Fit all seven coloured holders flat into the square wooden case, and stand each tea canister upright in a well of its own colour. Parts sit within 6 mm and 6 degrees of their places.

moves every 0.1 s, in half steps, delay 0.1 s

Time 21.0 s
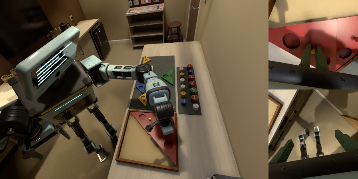C545 R390627302500600500422500437110e321588274 L509675330500600501479499598013e492626404

hold
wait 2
L499500502
L497504501
L497508501499500497500
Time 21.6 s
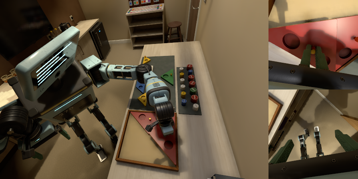C545 R390627302500600500422500437110e321588274 L509675330500600501479499598013e492626404

L499510502
L499510502500500500500
L500510500
L500510500
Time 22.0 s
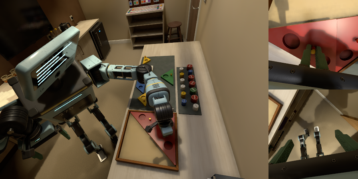C545 R390627302500600500422500437110e321588274 L509678330500600501479499598013e493627405

L500510500
L500510500
L502508501
L502508501
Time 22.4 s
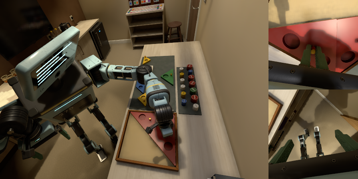C545 R390627302500600500422500437110e321588274 L509680330500600501479499598013e492628405

L502510501
L502508501
L501506503
L499502502
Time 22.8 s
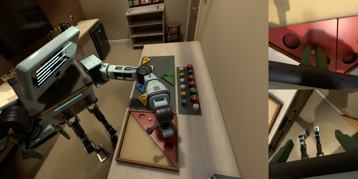C545 R390627302500600500422500437110e321588274 L509682330500600501479499598013e492629405

hold
hold
L500502500500500500514
L500500500
hold
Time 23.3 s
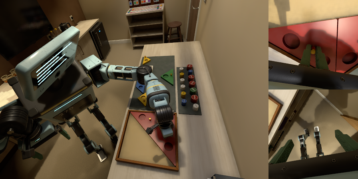C545 R390627302500600500422500437110e321588274 L509682330501600500479500598019e493630405

hold
hold
L500470500
L500444504500500500509
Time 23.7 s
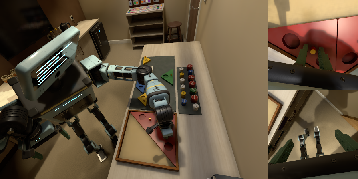C545 R390627302500600500422500437110e321588274 L509682330501600501479499598027e493630405

L507440529500492500500e507468529
L517454561502482501500
L526472587500474500500
L530490596500470500500
